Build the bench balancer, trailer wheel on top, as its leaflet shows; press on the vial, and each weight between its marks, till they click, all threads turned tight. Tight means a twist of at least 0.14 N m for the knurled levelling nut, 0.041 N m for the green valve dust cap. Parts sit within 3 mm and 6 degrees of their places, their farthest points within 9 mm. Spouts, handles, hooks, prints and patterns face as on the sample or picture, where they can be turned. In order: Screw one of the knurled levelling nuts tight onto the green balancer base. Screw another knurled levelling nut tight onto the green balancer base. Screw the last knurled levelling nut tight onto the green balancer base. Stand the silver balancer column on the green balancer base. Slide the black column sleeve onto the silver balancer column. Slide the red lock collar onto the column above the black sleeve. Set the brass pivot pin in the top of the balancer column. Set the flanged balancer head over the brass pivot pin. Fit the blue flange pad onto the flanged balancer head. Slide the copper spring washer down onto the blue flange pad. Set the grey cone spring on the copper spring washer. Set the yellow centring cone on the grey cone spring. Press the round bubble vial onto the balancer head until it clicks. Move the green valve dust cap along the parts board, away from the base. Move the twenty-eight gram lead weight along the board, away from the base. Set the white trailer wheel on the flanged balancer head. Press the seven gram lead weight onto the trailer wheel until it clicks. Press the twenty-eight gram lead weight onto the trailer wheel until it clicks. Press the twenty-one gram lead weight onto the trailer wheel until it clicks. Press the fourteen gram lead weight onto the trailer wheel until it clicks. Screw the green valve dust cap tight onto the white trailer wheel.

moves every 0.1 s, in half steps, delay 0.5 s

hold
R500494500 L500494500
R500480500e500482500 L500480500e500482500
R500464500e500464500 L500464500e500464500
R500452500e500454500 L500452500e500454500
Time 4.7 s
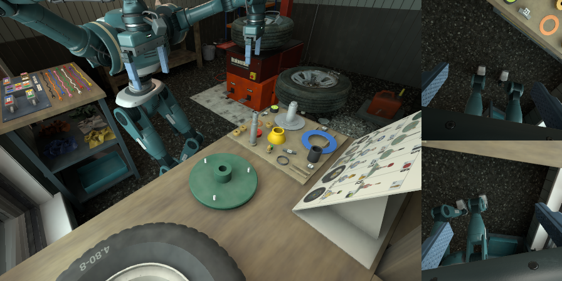C541 R454558390500600500454500411110e379501387 L539574469501600500453500412110e520530541

R500454500e500454500 L500454500e500454500
R500460500e500456500 L500460500e500456500
R500476500e500468498 L500474500e500468502
hold
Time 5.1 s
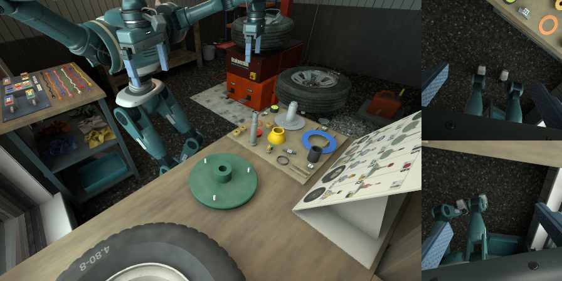C541 R454554390500600500454500411110e379497387 L539569469501600500453500412110e520526541

R500500500
hold
hold
hold
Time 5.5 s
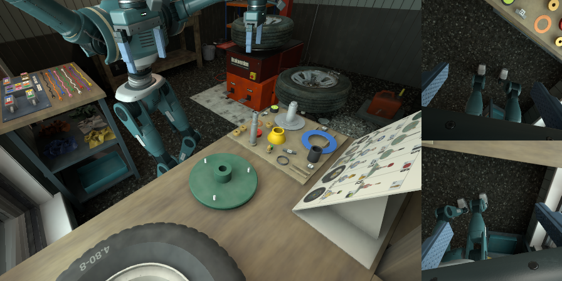C541 R454545390500600500454500411110e379489387 L539561469501600500453500412110e520517541

hold
R497500496
R495500493500502498500
R490500488501506496500
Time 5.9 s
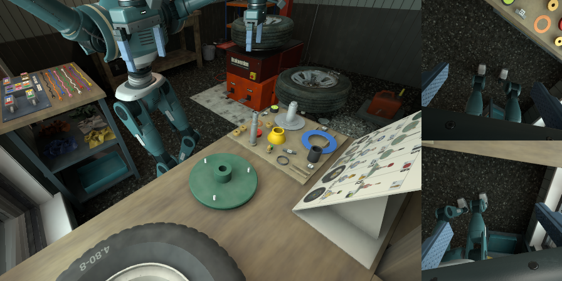C541 R454545390500600500454500411110e379489387 L539561469501600500453500412110e520517541

R485502482501508494500e473512497
R480504479501508492500e465516496
R478506478503510491500e460524495
R477510476504510489500e456532492
R477514476504510487500e454540490
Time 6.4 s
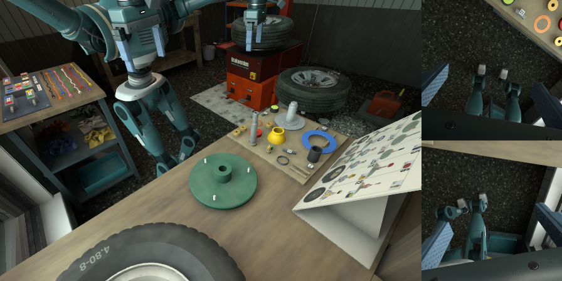C541 R453545389501600500453500412110e377490387 L539561469501600500453500412110e520517541

R478518480506510487500e453546488
R479522483508510486500e455554488
R485526486507508484500e459562487
R493532495509506484500e465570484
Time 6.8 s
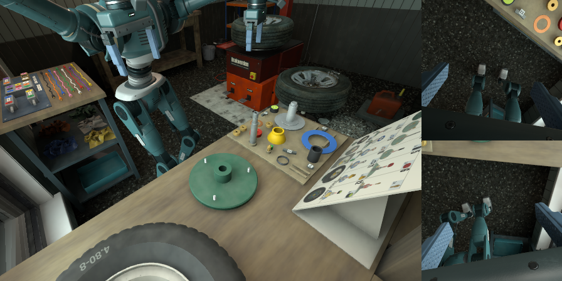C541 R449546385507600501447505415110e369495386 L539561469500600500453500412110e520517541

R501536504511502484500
R510536512511498482500e482580481
R522536522511494482500e494586477
R535534534509490482500e510586474
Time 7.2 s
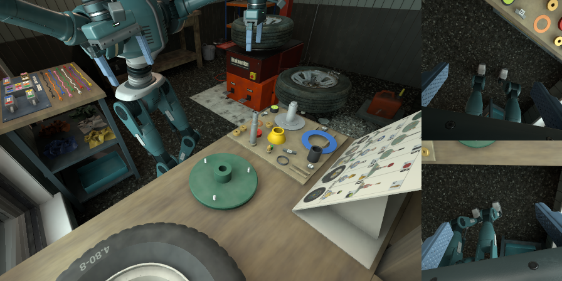C541 R445551380518598505442514420110e359506383 L539561469500600500453500412110e520517541

R545530547509486482500e524578473
R551524558507482482500e536574475
R557516567505478481500e550570475 Le500500498
R560510575503476481500e563562475
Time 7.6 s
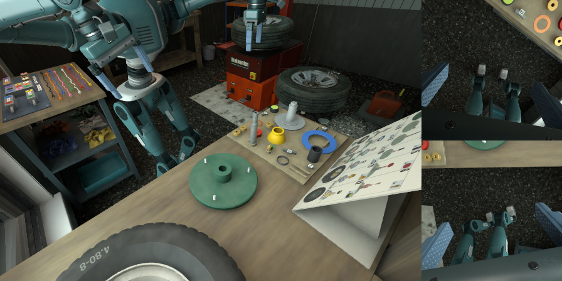C541 R445558382530595512445528422110e356523379 L539561469500600500453500412110e520517541

R561500582499472482500e575544476
R559496591495470483500e582528479
R553490592493470483500e582516483
R545488594491468483500e583506487
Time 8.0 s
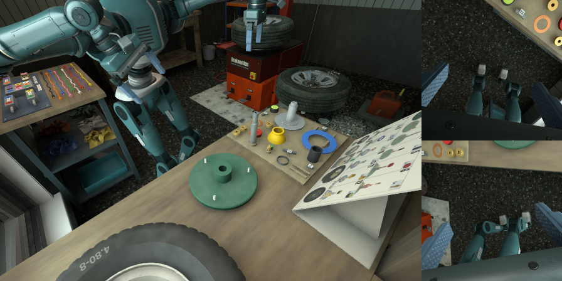C541 R455564392540589521458539418110e363539373 L539561469501600500453500412110e520517541

R539486593487468484500e586494491
R531486592483468485500e586484495
R521488586481470487500e579474498
R514490581482470489500e576468503
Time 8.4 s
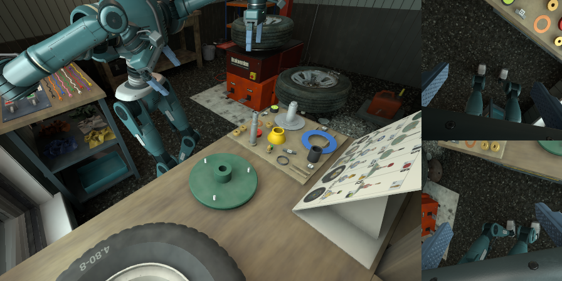C541 R468564410546584528480541411110e379546369 L539561469501600500453500412110e520517541

R511492571482474489500e570464506
R505496562480476489500e561458511
R501498553480478491500e550460509
R500500545482480493500e543462511
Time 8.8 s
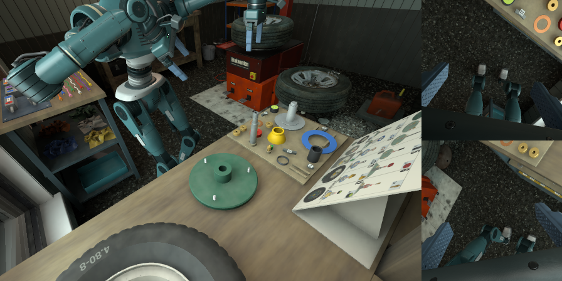C541 R475561429548582530506531405110e397543367 L539561469501600500453500412110e520517541

R498502537484484493500e534466510
R497504529485488495500e530468511
R496502523487490496500e524470510
R499502514491492497500e516482507
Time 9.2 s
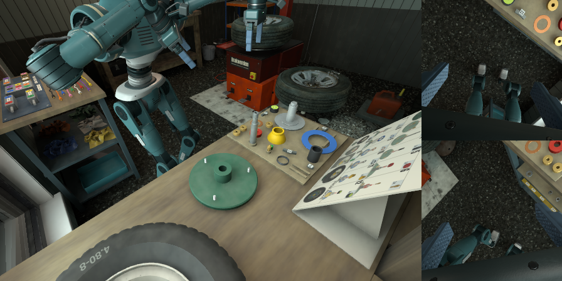C541 R477560443549583527525516405110e411535369 L539561469501600500453500412110e520517541

R499502508495494497500e507490505
R499502504e503494504
hold
hold
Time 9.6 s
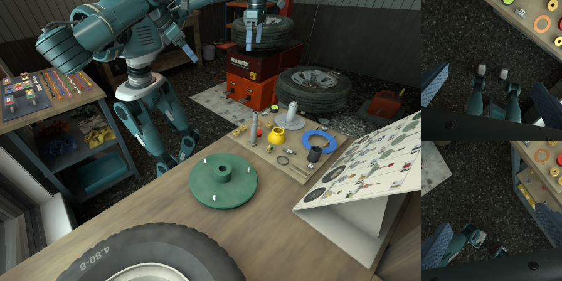C541 R477561450550584523536504407110e418528372 L539561469501600500453500412110e520517541

hold
R500500502 L492500524
L482500550500498500500
R501498504 L472500580500496500500
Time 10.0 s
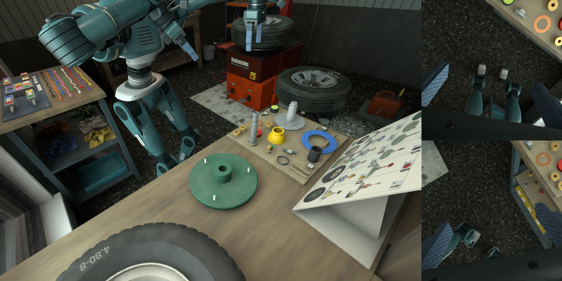C541 R477561452550584522539500408110e419527373 L539561469501600500453500412110e520517541

L465500598500496500500
L460500609500496502500
L461500611500496502500
L460500609500496502500
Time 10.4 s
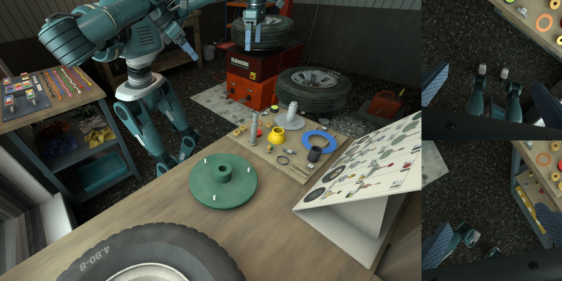C541 R477561452550584522539500408110e419526373 L538561472501600500453500411110e520517543

L460500609502496502500
L461500611502496502500e452516604
L461500613500496500500
L461500611500496500500
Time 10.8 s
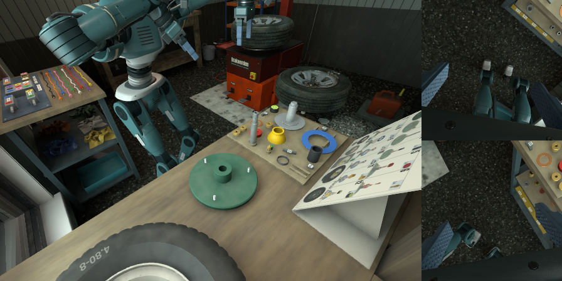C541 R477561453550584522539500408110e419526373 L530561495501600500456500410110e518519569

L459502611502496502500
L460500609502496502500
L462500606502496502500
L469500589500496502500
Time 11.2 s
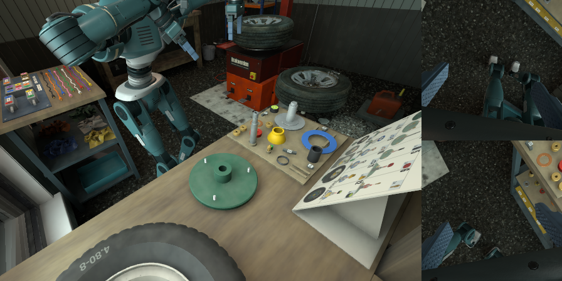C541 R477561453550584522539500408110e419526373 L522562518501600499459500409110e508523590

L475500567
L488500537
L496500513
hold
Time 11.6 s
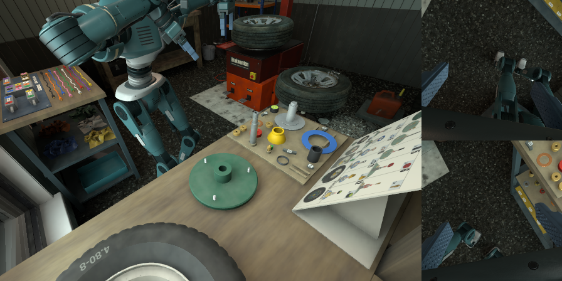C541 R477561453550584522539500408110e419526373 L514562540501600500462500407110e493532608

hold
hold
B503497496
B509492489
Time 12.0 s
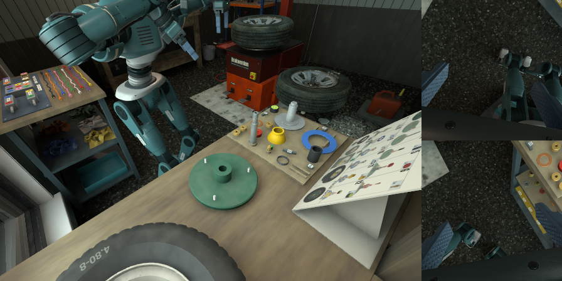C541 R477561453550584522539500408110e419526373 L510562550500600499463500407110e484537614

B516486481
R501502496500500502500 B521480473
B527474466
B531469461
B535466457
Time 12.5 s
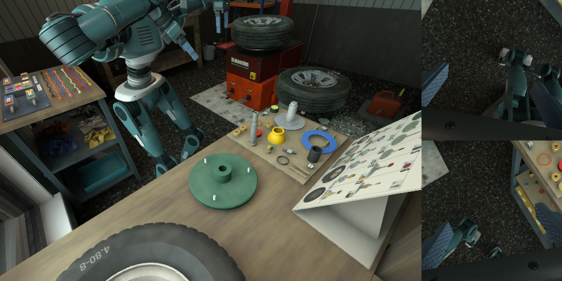C541 R477561452550584521539500408110e419526372 L511562549500600500463500407110e485537613

B537463453
B539462450
B539461449
B539461450
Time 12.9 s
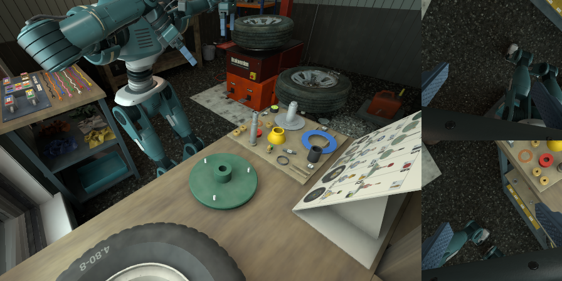C541 R477561437551584518532500405110e413526361 L517562531500600500456500410110e497537597

B537462452
B535465455
B532469459
B528473464
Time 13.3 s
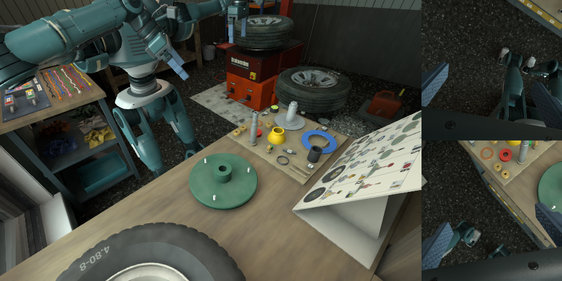C541 R473561403553584510517500402110e397526336 L527562490500600500443500418110e519537554

B523478471
B516484479
B510490487
hold
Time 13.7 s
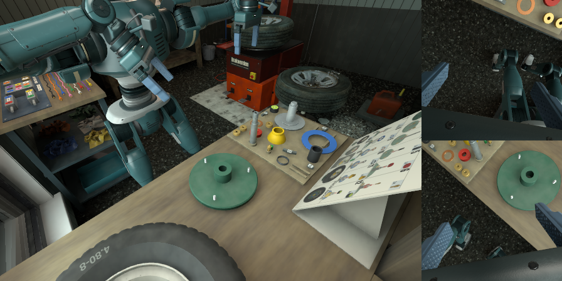C541 R465561375554584503504501400110e381526319 L531562453500600500432500426110e531537519

hold
hold
L500508498500472500460 B501499499
L496516491500440500460
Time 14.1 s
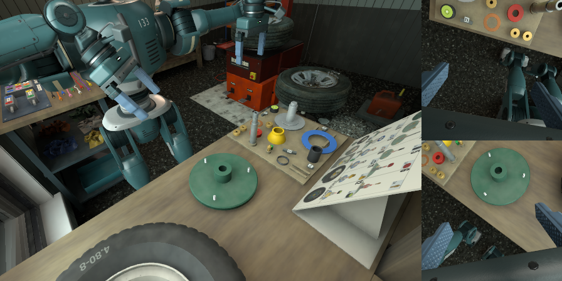C541 R458561359554584498496501400110e372526312 L530562432500600500427500432110e535537500

L496524489502416500460
L496526489502404500460
L496528491500398500460
L496526487500398498465
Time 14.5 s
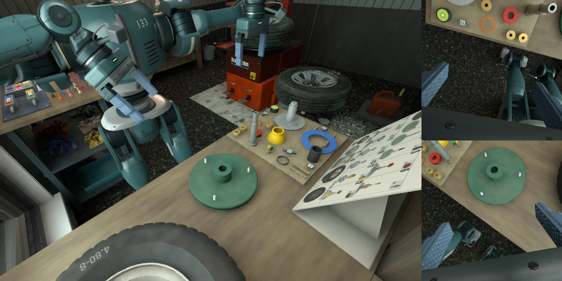C541 R458561359554584498496500400110e371526311 L530562431500600500427500431110e535537500

L496528487500396500500
L496528487500396500500
L496528489500396500500
L496526489500396500500
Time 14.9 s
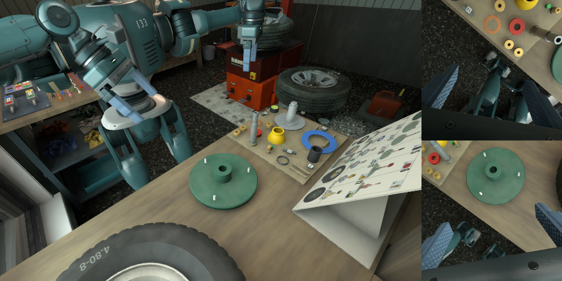C541 R458561358554584498495500400110e371526311 L529567429500600501480501402077e535537499

L496526489500396500500
L496528489500396500500
L496528489502396500500
L496528487502396500500
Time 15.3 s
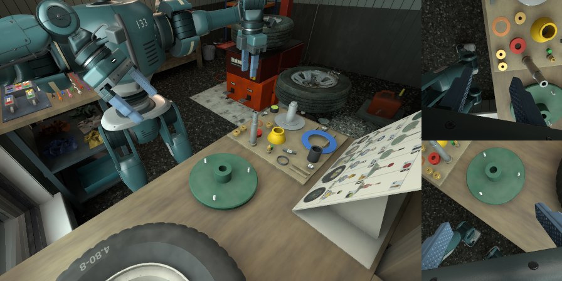C541 R458561358554584498495500400110e371526311 L528573426500600500552500414047e536537498

L496526487500398498500
L496528489500396498500
L496528489500396500500
Re500500502 L496528489500396500500e506494489
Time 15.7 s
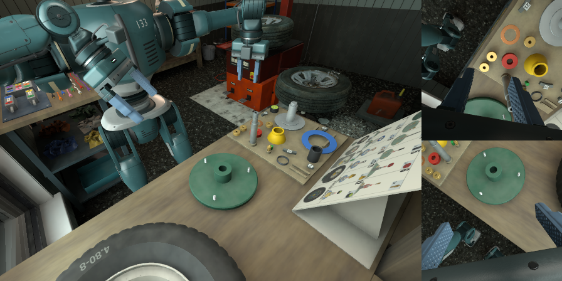C541 R458561358554584498495500400110e371526311 L528579423499600500596501472047e537537496

L496526487500396500500
L498526486500396498500
L496534489500396500500
L496542489500400500500
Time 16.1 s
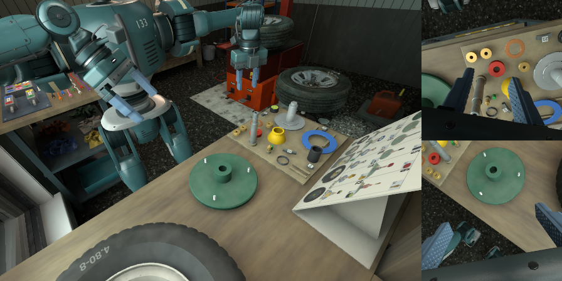C541 R458561358554584498495500400110e371526311 L527585421500600500590500544047e538538494

L497564492500424500500
L497582496500452500500
L498580498500476500500
L500562500
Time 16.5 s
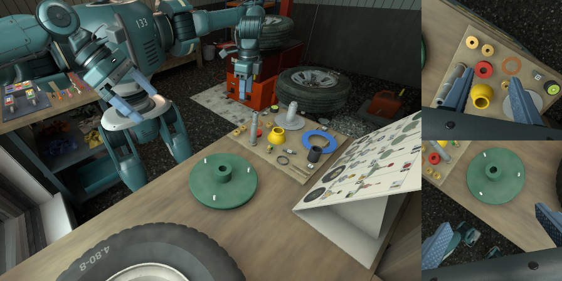C541 R458561358554584498495500400110e371526311 L526590418500600500545500589047e539537492

L500534500
L500512500
hold
hold
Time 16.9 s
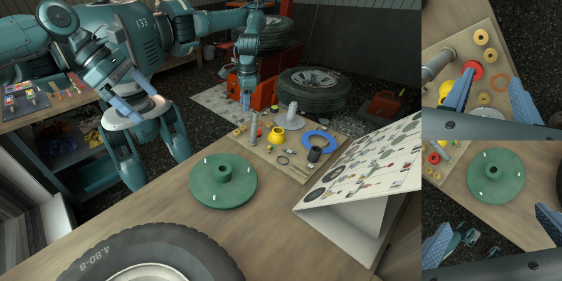C541 R458561358554584498495500400110e371526311 L525605416500600500489500599047e541539489

hold
hold
L500498502
hold
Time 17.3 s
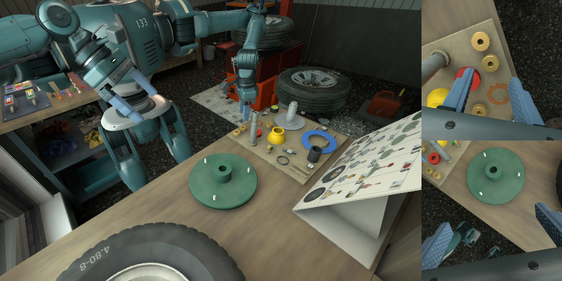C541 R458561358554584498495500400110e371526311 L525611416500600500487500599047e541540488

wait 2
L502516500
L502534498
L500550498e509502482
L500552498
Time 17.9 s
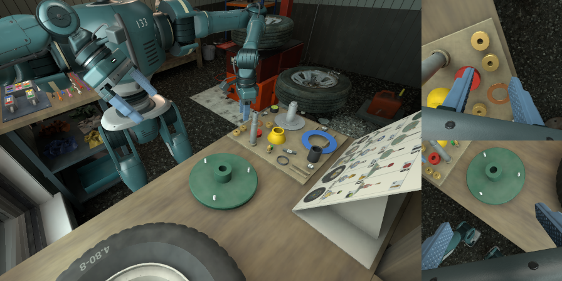C541 R458561358554584498495500400110e371526311 L526611416500600500487500599047e541540489

L500544500
L500534500
L500526500
L500520500
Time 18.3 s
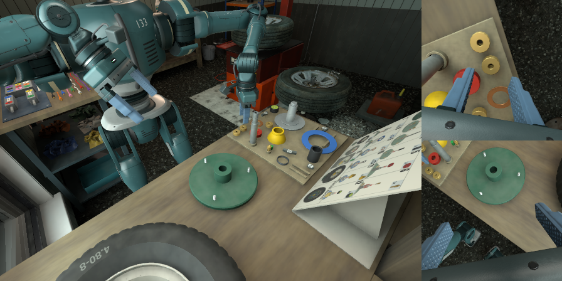C541 R458561358554584498495500400110e371526311 L526617416500600500487500599047e542541486

L500512500
L500504500
hold
L500500500500500500479
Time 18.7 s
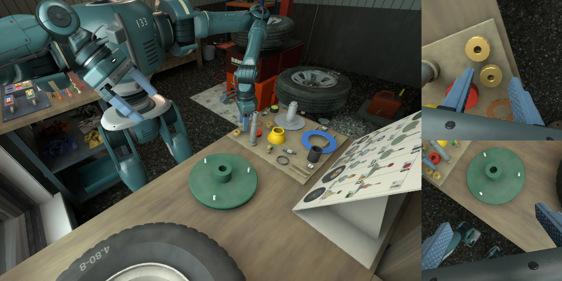C541 R458561358554584498495500400110e371526311 L526624416500600500487500599047e543542484

hold
hold
hold
hold
hold
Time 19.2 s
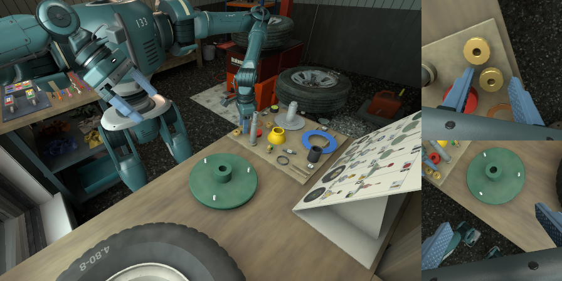C541 R458561358554584498495500400110e371526311 L526626416500600500487500599047e543543483

hold
hold
hold
hold
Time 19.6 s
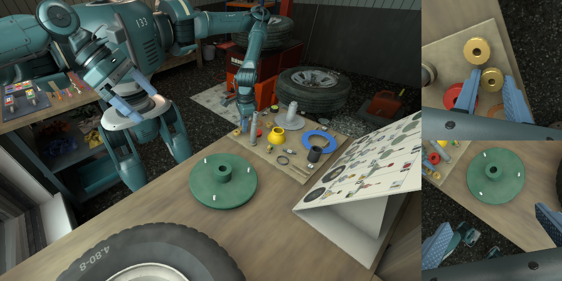C541 R458561358554584498495500400110e371526311 L526626416500600500487500599030e543543483

L500478500
L500456500
L500432498
L499420496
L499414484500494500500
L499412472502488500500
Re498500500 L500414455502482500500e517474458
L500414441500478500500e520470442
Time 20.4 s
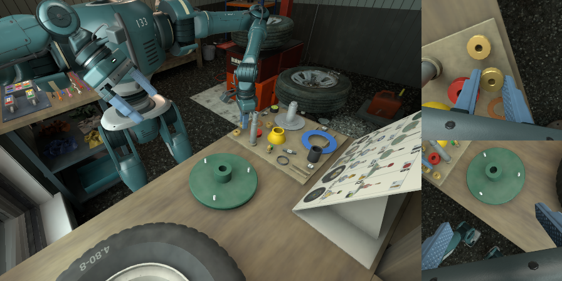C541 R458561358554584498495500400110e371526311 L526620416500600500487501599030e542542485

L498420433500474500500e520468429
L497434427500470500500e517466424
L498470419500468500500
L497506413500466500500
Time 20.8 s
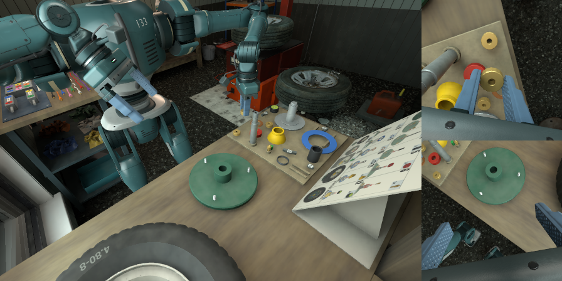C541 R458561358554584498495500400110e371526311 L526600411501600500480500598030e543537483

L496538411498464500500
L497556415498464500500
L497566417500466500500
L497566417500468500500
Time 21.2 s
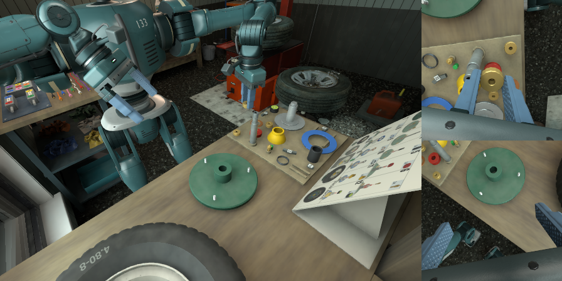C541 R458561358554584498495500400110e371526311 L525587398501600500463500593029e546532472

L497568417498468498500
L498564421498468498500
L499554435498474500500
L500540453498482500500
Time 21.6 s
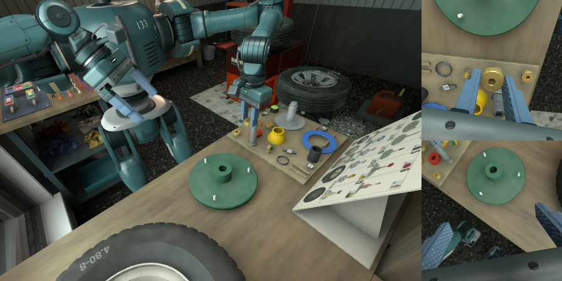C541 R458561358554584498495500400110e371526311 L524596378500600501438500579029e548532448

L502522475500490498500
hold
L500500500
hold
